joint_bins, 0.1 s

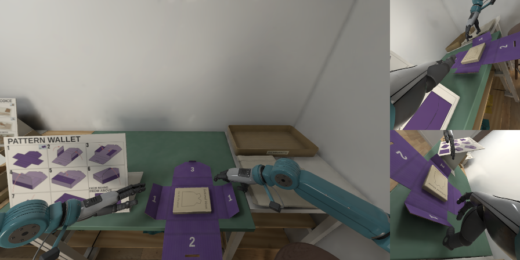R joints 46 50 -51 113 64 -49 -21, 488 -145 902, 26 7 -96, 39 91 17, 54, tips 16 17 107, 23 111 116, 5 61 112. L joints 27 87 -53 128 71 -15 4, 381 251 898, 11 -27 -96, -75 61 -26, 29, tips 62 -101 74, 26 -141 100, 4 -150 106. Torso joints 307. Base. Camera 158 1 1383, 84 0 -54, 1 -100 0

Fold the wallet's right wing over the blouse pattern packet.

128 128 128 128 128 128 128 152 128 128 128 128 130 128 128 129 129 128 128 128 128 128 128 128 33 125 133 134 129 135 135 128 165 138 128 128 128 128
